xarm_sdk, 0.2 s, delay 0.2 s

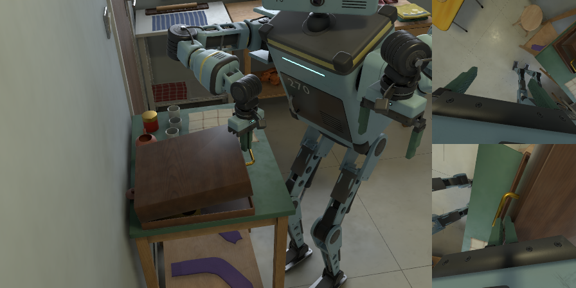R 374 -26 151, 2 0 -100, 100 4 2, 7. L 353 416 404, 0 0 -100, 0 -100 0, 110. Base. Camera 1104 803 998, -47 -64 -60, -78 63 -6
right.set_servo_cartesian([373.7, -25.9, 150.7, 179.1, 0.3, 92.3])
right.set_gripper_position(55)
left.set_servo_cartesian([353.1, 416.2, 404.4, 180.0, -0.1, 0.1])
left.set_gripper_position(850)
base.move(0.0, 0.0, 0.0)

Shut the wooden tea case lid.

right.set_servo_cartesian([365.7, -19.2, 154.2, 174.6, 1.4, 80.7])
right.set_gripper_position(147)
left.set_servo_cartesian([353.7, 416.0, 404.3, 180.0, 0.0, 0.0])
base.move(0.1, 0.0, 0.0)
